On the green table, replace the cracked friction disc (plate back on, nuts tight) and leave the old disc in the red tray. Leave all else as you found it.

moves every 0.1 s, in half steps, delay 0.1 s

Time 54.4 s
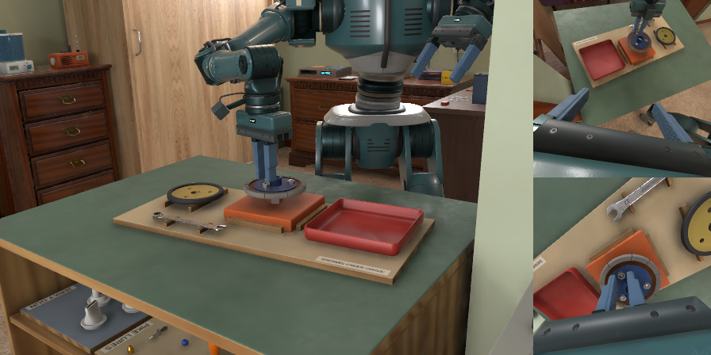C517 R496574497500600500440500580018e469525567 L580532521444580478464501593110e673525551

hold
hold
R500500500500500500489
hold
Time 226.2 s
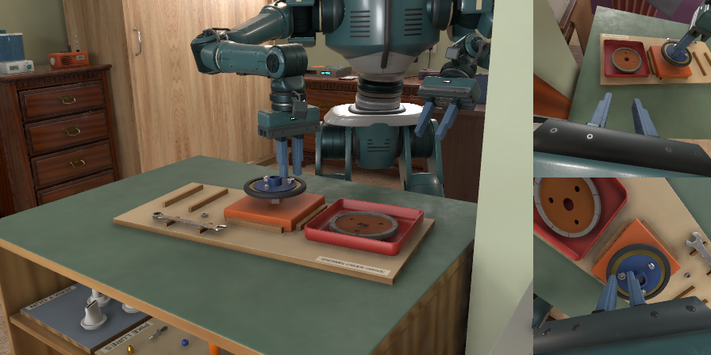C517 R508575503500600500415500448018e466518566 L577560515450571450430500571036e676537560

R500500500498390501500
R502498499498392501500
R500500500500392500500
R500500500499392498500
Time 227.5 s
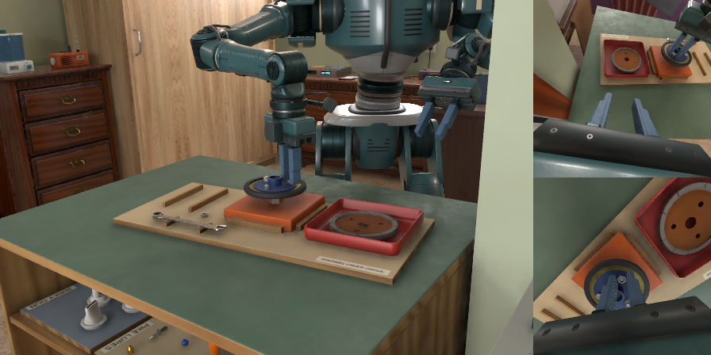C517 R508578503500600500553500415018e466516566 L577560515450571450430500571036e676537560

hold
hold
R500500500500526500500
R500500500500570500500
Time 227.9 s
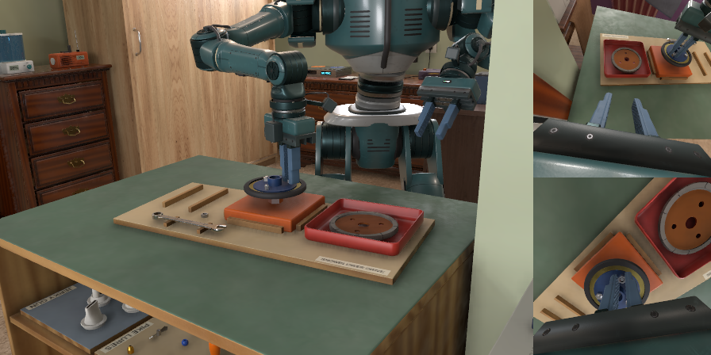C517 R508578503500600500553500415012e466516566 L577560515450571450430500571036e676537560

R500500500500600500500
R500500500500610500500
R500500500500612500500
R500500500502612499500
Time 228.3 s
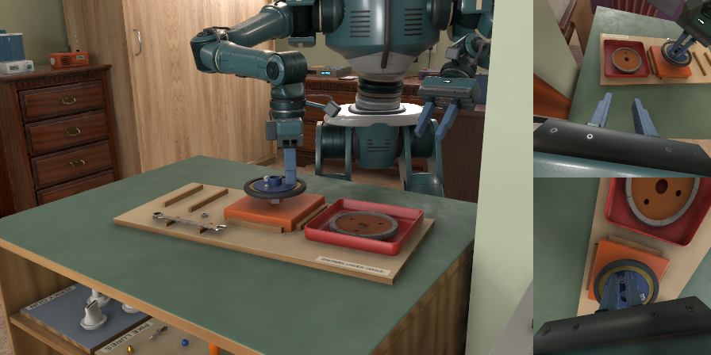C517 R508578503500600500491500400012e466517566 L577560515450571450430500571036e676537560

R500500500502614499500
R500500500503612501500
R500500500501612502500
R500500500500614500500
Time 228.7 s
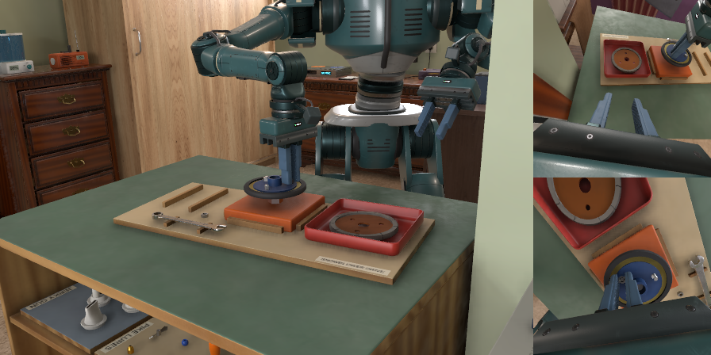C517 R508578503500600500420500440012e466519566 L577560515450571450430500571036e676537560

R500500500500614500500
R500500500502612499500
R500500500502612499500
R498502501502612499500e501506502
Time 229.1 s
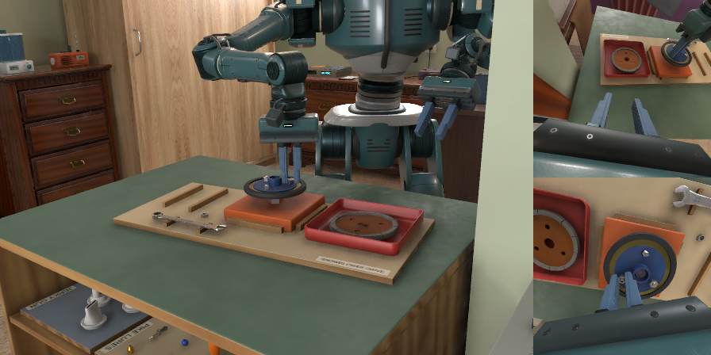C517 R508578503500600500402500520012e467522567 L577560515450571450430500571036e676537560

R498502501500612500500
R498502501501612502500
R498502501503612501500
R498502501503612501500
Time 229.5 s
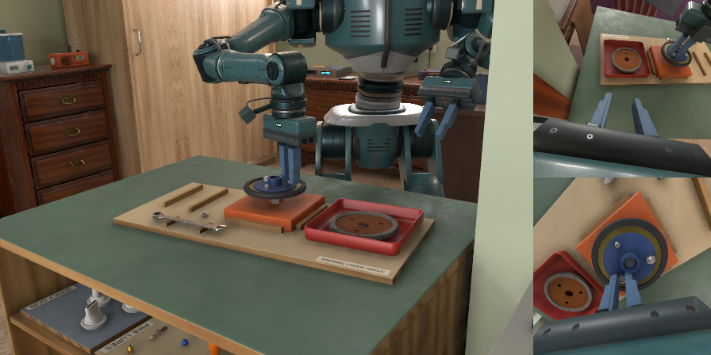C517 R508578503500600499449501586012e467524567 L577560515450571450430500571036e676537560

R498502501503612501500
R498502501503612501500
R498502501502588499500
R498502501500544500500
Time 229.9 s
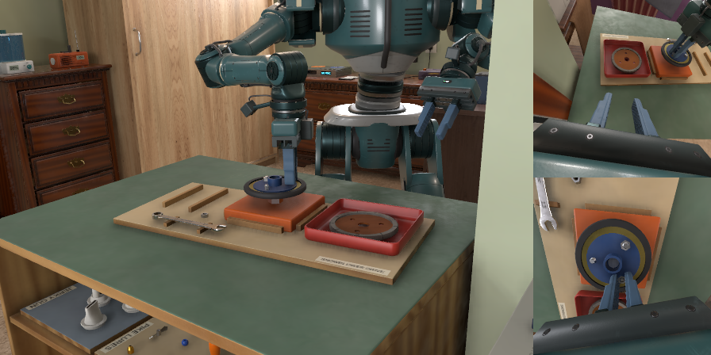C517 R508578503500600500530500595012e469526568 L577560515450571450430500571036e676537560

hold
hold
R498502501501498502510
R498502501501498502506
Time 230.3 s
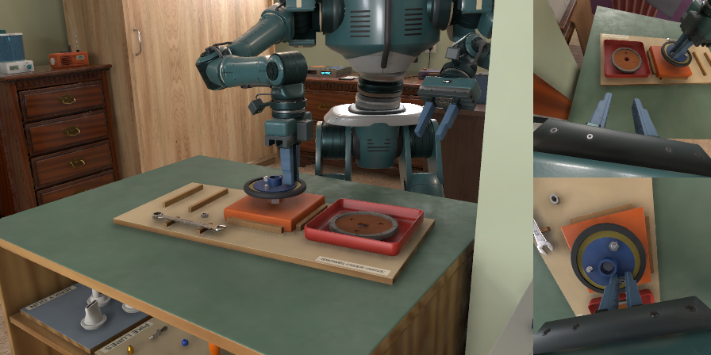C517 R508578503500600500548500588012e469527568 L577560515450571450430500571036e676537560

hold
hold
R502496499
R500486500499492498500
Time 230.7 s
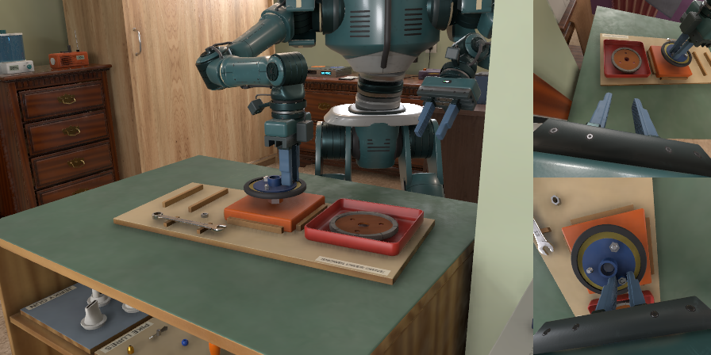C517 R507578503500600500547500588018e469527568 L577560515450571450430500571036e676537560

R500476500499478498500
R500480500500444500500
R502492499500412500500
R500500500500396500500
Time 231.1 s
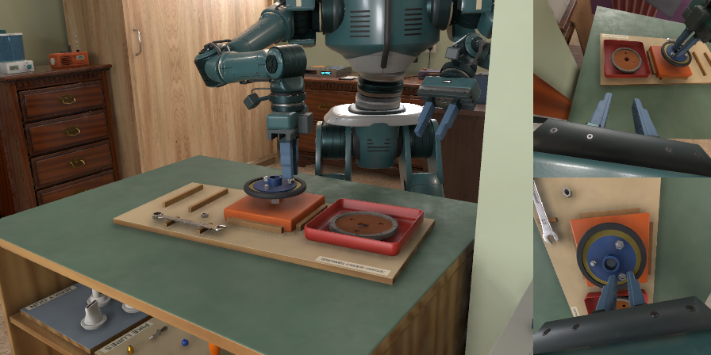C517 R508575503500600500528500596018e468525567 L577560515450571450430500571036e676537560

R500500500500392500500
R500498500498392501500
R500500500497392499500
R499500498499390498500
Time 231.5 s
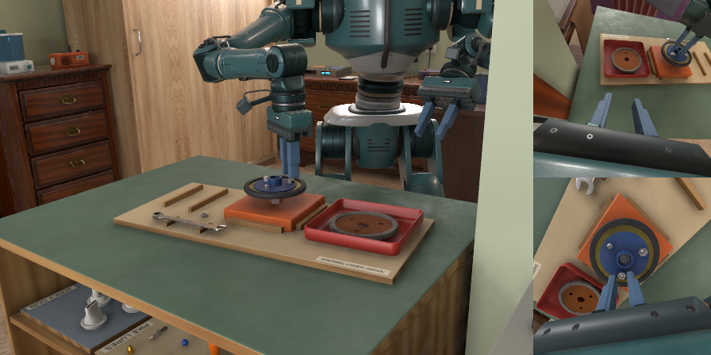C517 R508575503500600500452500588018e467522567 L577560515450571450430500571036e676537560

R500500500500392500500
R502500499498392501500
R500500500498392501500
R500500500500392500500
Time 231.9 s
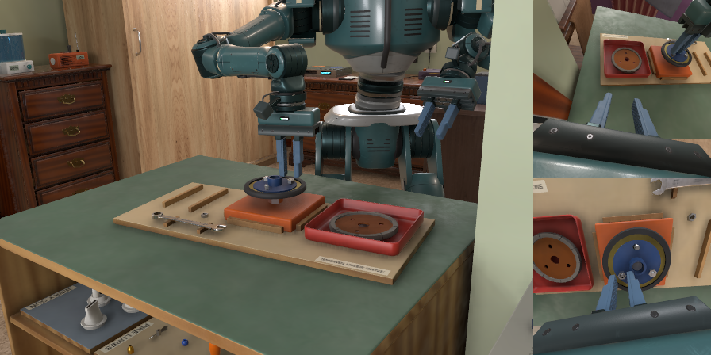C517 R508575503500600500403500525018e467520566 L577560515450571450430500571036e676537560

R500500500500390500500
R500500500499392498500
R500500500499392498500
R500500500500392500500
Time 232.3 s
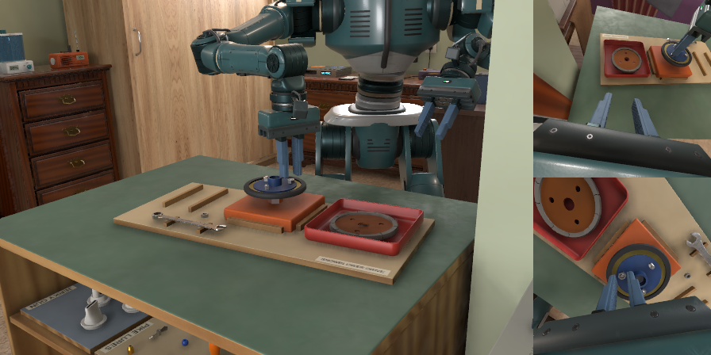C517 R508575503500600500415500447018e466518566 L577560515450571450430500571036e676537560

R500500500498392501500
R502498499497390499500
R500498500500390500500
R500500500500392500500
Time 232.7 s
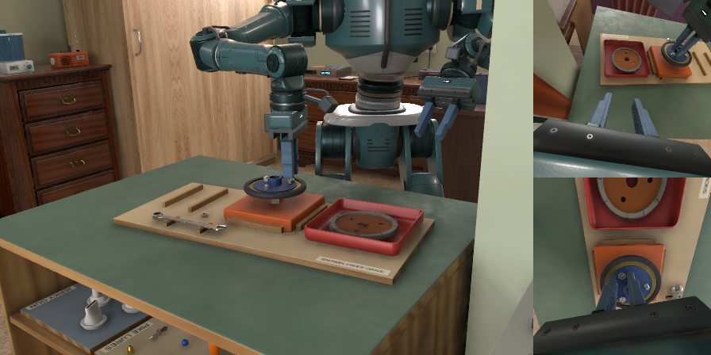C517 R508575503500600500480500402018e466516566 L577560515450571450430500571036e676537560

R500504500500400500500
R500514500500430500500
R500524500500464500500
R500518500500486500500
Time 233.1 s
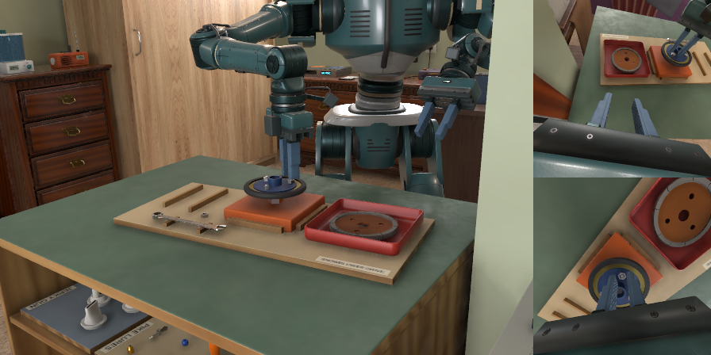C517 R508576503500600500547500412018e466516566 L577560515450571450430500571036e676537560

R500506500
hold
R500500500500500500489
hold
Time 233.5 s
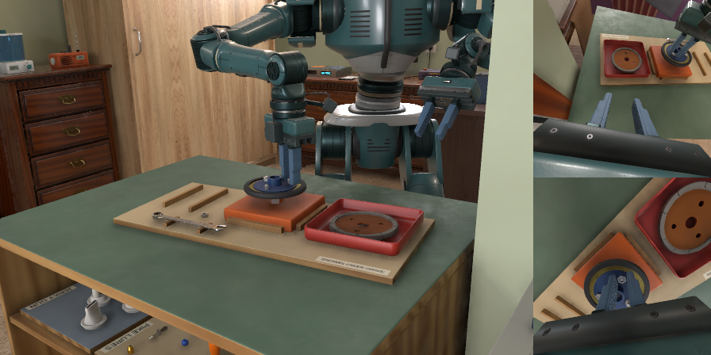C517 R508578503500600500552500415018e466516566 L577560515450571450430500571036e676537560

hold
hold
R500500500500508500500
R500500500500546500500
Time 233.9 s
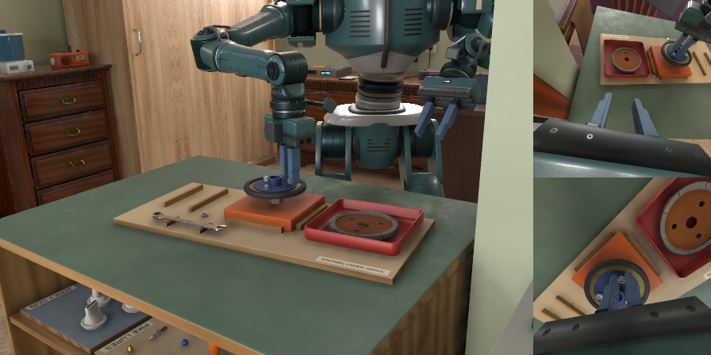C517 R508578503500600500552500415012e466516566 L577560515450571450430500571036e676537560

R500500500500588500500
R500500500500608500500
R500500500500612500500
R500500500500612500500
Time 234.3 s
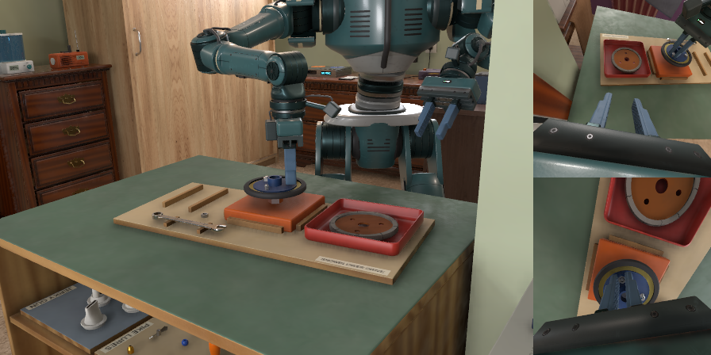C517 R508578503500600500491500400012e466518566 L577560515450571450430500571036e676537560

R500500500502612499500
R500500500502612499500
R500500500500612500500
R499502498501612502500
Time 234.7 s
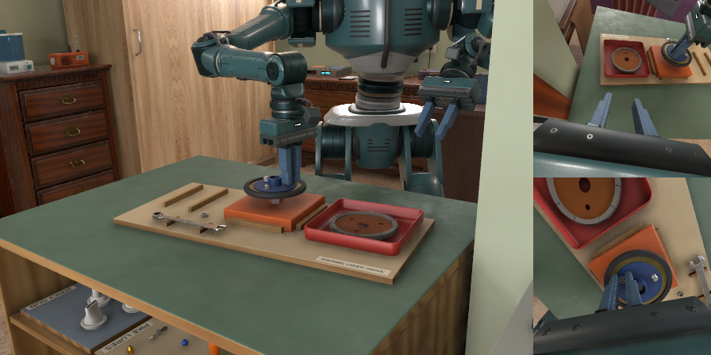C517 R508578503500600500420500440012e466520566 L577560515450571450430500571036e676537560

R499502498502614499500
R500502500502614499500
R500502500500612500500
R500502500501612502500e501504502
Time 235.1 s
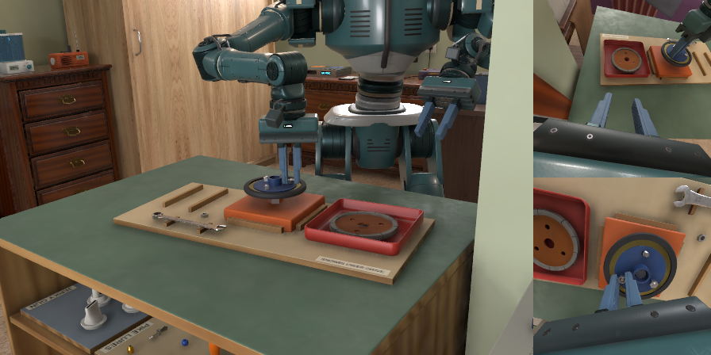C517 R508578503500600500402500520012e467522567 L577560515450571450430500571036e676537560

R500502500503612501500
R498502501502612499500
R498502501500612500500
R498502501500612500500
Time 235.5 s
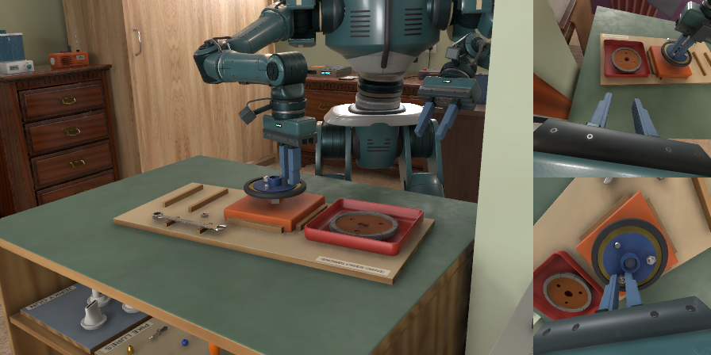C517 R508578503500600500449500586012e468523567 L577560515450571450430500571036e676537560

R498502501503612501500
R498502501503612501500
R498502501502604499500
R498502501500566500500
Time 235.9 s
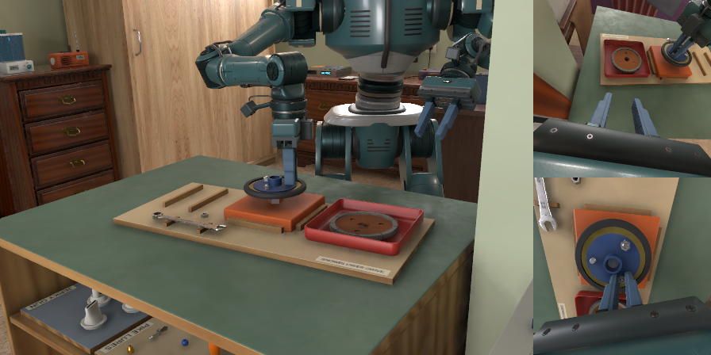C517 R508578503500600500529500596012e469526568 L577560515450571450430500571036e676537560

R498502501500524500500
hold
hold
R498502501501500502510
R498502501503500501506
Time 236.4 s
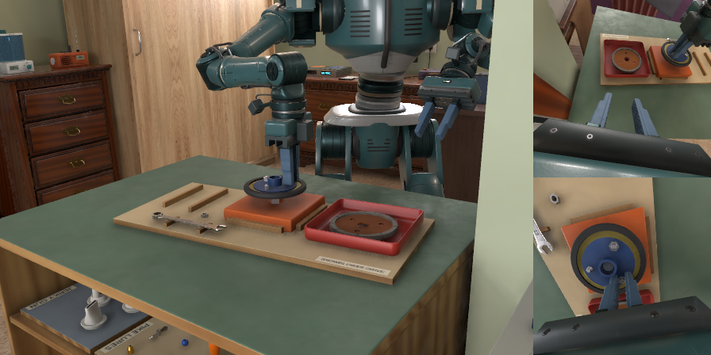C517 R508578503500600499548500588012e469527568 L577560515450571450430500571036e676537560

hold
hold
R502490499497494499500
R502478499497488499500
